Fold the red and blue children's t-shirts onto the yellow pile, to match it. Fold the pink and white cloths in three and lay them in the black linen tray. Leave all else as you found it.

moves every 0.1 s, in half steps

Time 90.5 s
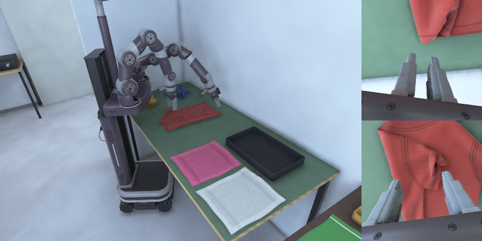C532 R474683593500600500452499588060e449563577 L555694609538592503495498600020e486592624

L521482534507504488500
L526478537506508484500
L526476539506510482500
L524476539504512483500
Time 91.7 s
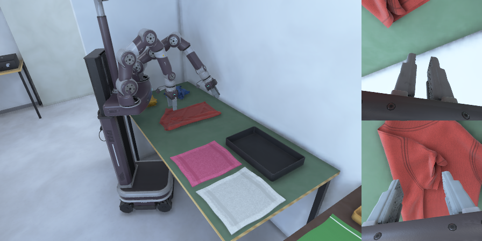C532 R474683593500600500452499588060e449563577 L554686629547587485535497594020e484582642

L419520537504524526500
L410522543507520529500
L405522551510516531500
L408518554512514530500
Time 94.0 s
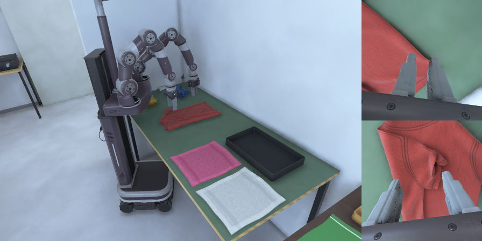C532 R475683593500600500453500588052e450563578 L513693656500600500555500583021e480574654

R540506504500508494500
R557508506502512491500
R572510509503516487500
R583512510502518485500
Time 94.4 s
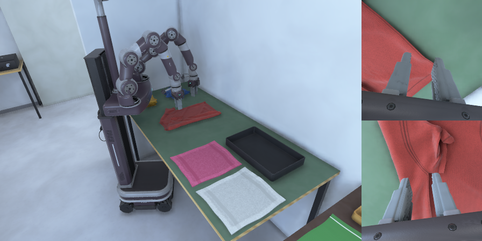C532 R487685595506600501460501592032e455567578 L513693656500600500555500583033e480574654

R589512511502518485500
R589512511502518483500
R589512511502520483500
R589510511502520483500
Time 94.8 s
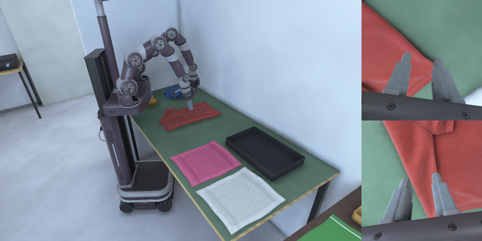C532 R507689597517599501474504597032e463574580 L513693656500600500555500583033e480574654

R589510509502518483500
R589510509502518483500
R589510511504518483500
R589510511504518483500
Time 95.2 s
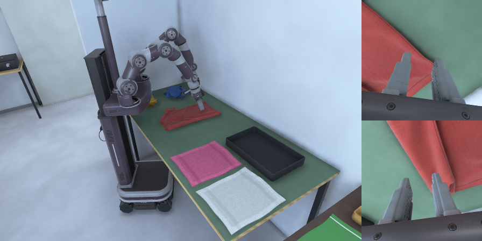C532 R526691600528596499488504599032e470582581 L513693656500600500555500583033e480574654

R589510509502520483500
R589510509502520483500
R589510509502518483500
R587510509504518483500
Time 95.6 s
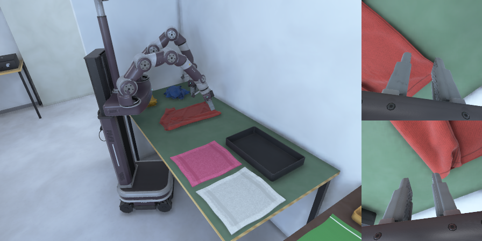C532 R546694602538592496503503600032e477594583 L513693656500600500555500583033e480574654

R578508507502516485500
R567506506503514487500
R549502504501510489500
R528500503500506492500
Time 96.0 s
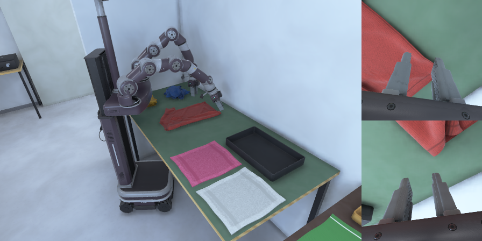C532 R561696603545589493514501599032e482606584 L513693656500600500555500583033e480574654

R511498501501502496500
R502498501
hold
hold
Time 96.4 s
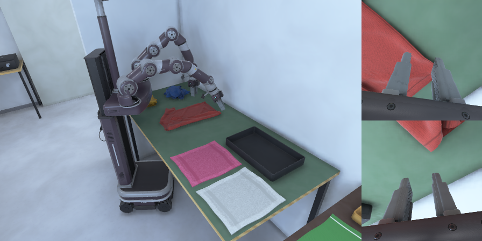C532 R563696604546588493515500599032e482607585 L513693656500600500555500583033e480574654

hold
L498498499502500500500 B500496505
B500490513
B501483523
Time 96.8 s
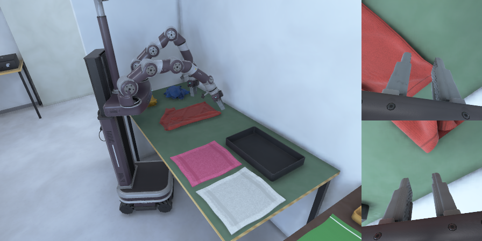C532 R562696606546588494512501599032e482607584 L512693657500600500553500585033e479574653

B501477532
B501471541
L500498498 B501465549
B502459556
